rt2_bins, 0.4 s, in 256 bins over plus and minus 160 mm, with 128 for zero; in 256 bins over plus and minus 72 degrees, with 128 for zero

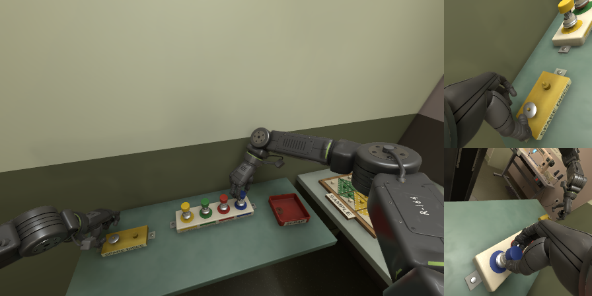R 517 -199 846, -1 1 -100, -40 92 1, 23, tips 13 21 105, 20 57 106, 5 56 106, -8 33 55, -18 33 50. L 504 217 817, 0 0 -100, -92 40 0, 23, tips 13 -14 90, 14 -64 92, 5 -37 62, -8 -34 55, -18 -33 50. Base. Camera 140 -23 1320, 79 -22 -56, -27 -96 0

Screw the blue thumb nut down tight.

0 128 128 128 128 128 128 236 129 135 126 127 123 127 128 126 126 128 128 126 128 128 127 128 128 128 128 128 128 180 128 128 128 128 128 128 128 128 128 128 128 128 128 128 128 128 128 128
